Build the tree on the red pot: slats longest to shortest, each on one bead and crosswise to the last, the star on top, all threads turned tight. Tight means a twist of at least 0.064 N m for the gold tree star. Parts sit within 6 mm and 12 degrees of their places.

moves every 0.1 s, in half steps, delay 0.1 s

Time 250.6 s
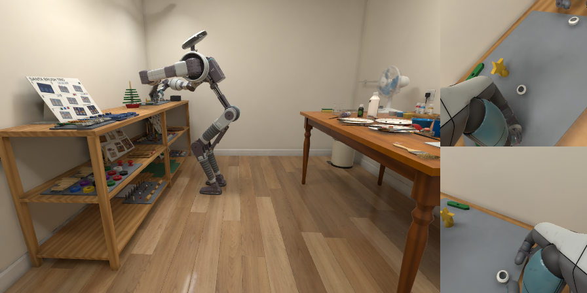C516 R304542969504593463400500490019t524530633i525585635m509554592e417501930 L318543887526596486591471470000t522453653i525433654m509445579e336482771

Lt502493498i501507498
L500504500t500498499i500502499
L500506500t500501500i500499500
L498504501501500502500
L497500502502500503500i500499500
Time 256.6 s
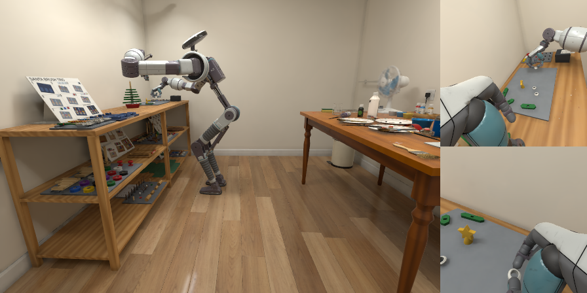C516 R302533943502593463400499492008t524537633i527575635m509555583e430509933 L323482801519595523560507420019t522470653i523415654m509445593e346470660

R489458401i501495498m500501498e506502503 L495480384511486499500
R488454399t501505498m500501497e499498503 L493482385511486499500
R490454400t500506498i501494498 L494482387509486500500
R489454401m500500498 L494480387510486501500e603488409
R489456401t500507498 L494482387510484501500e612484410
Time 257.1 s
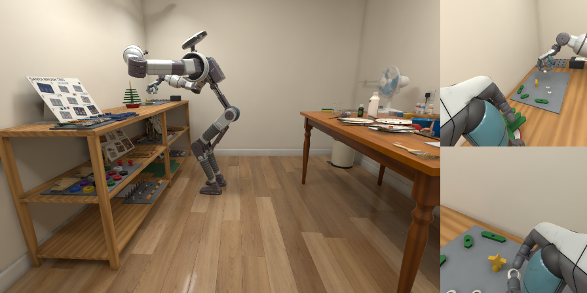C516 R299522919502593463400499492008t524537633i527575636m509556580e431509933 L322478774516593533569514429019t522470653i523415654m509445593e365471638

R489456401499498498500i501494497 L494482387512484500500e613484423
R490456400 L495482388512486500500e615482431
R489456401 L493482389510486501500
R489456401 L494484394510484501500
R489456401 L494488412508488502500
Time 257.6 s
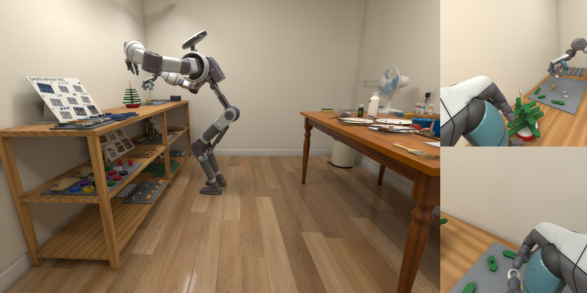C516 R296510892503593463400499491008t524537634i527575636m509556579e424508931 L320473744509589545578522442019t522470653i523415654m509445593e396466617

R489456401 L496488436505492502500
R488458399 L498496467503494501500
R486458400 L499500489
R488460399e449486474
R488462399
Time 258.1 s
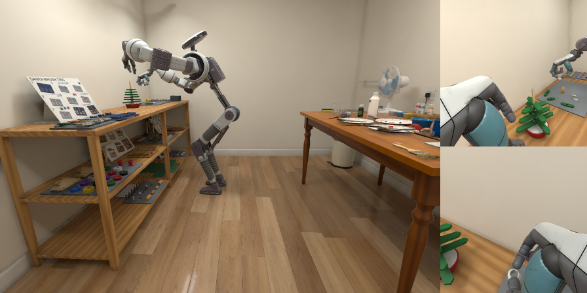C516 R292498863503593463400500491004t524539633i527572635m509556579e408506923 L319471733505587549581525447019t522470653i523415654m509445593e411463611

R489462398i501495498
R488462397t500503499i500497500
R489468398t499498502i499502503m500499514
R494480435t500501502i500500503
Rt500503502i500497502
